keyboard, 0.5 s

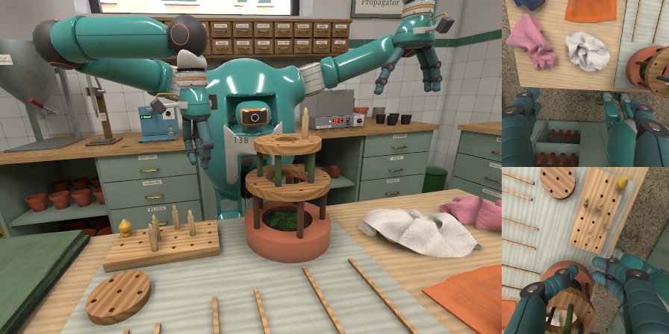R -114 133 496, -1 100 3, -52 -3 85, 19, tips 0 -19 146, 12 18 147, -12 17 147. L 380 3 611, 0 100 0, -98 0 -19, 126, tips 0 75 145, 12 -74 147, -12 -74 147. Base. Camera 1160, -1 30 95, 100 4 0

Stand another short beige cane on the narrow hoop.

R> a33 f86 s1
